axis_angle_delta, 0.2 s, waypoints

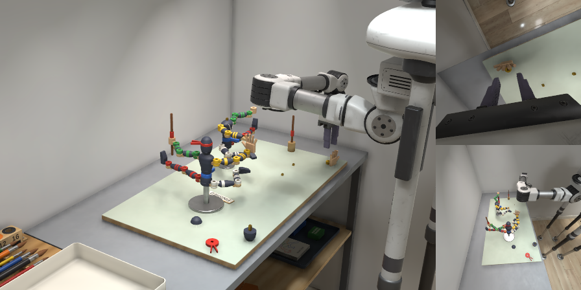R 567 -319 101, 0 0 -100, 4 100 0, 36. Base. Camera -317 1373 866, 59 -71 -38, -77 -64 1

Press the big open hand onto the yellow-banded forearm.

position: 0.0 0.0 -0.2; rotation: -0.04 0.00 -1.00 0.8
base: 0.0 0.0 0.0
